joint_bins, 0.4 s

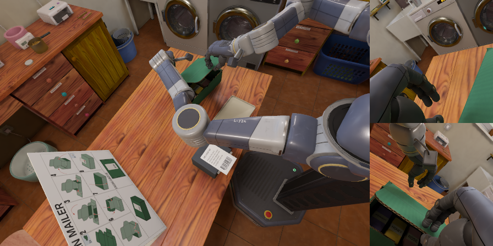R joints 15 80 -85 103 32 -92 82, 512 15 1031, 22 1 -97, 97 4 22, 7, tips 15 36 124, 23 58 124, 6 60 125, -10 42 56, -22 42 51. L joints 18 77 -84 42 102 -40 -30, 717 57 943, 12 -18 -98, -73 65 -21, 19, tips 15 -30 124, 23 -63 125, 7 -64 125, -10 -40 66, -22 -39 60. Torso joints 598. Base. Camera 200 472 1550, 39 -31 -87, -75 -65 -10

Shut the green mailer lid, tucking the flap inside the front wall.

128 128 128 128 128 128 128 0 128 127 128 128 128 128 128 129 129 128 128 128 128 128 128 105 116 140 96 133 125 89 50 128 128 128 128 128 128 128 128 128 128 128 128 128 128 128 128 128 128 128
